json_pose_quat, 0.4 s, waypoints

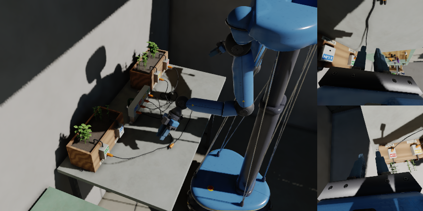R 413 -439 178, 70 9 -71, -13 99 0, 30. L 353 414 120, 25 60 -76, -89 46 7, 24. Base. Camera -209 1413 1350, 37 -65 -66, -86 -50 1
{"right": {"position": [0.413, -0.439, 0.178], "rotation": [0.383, -0.063, 0.921, 0.024], "gripper": 0.030}, "left": {"position": [0.353, 0.414, 0.120], "rotation": [0.279, -0.477, 0.807, 0.206], "gripper": 0.024}, "base": [0.000, 0.000, 0.000]}

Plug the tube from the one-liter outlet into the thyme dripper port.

{"left": {"position": [0.304, 0.340, 0.099], "rotation": [0.262, -0.584, 0.740, 0.209]}}
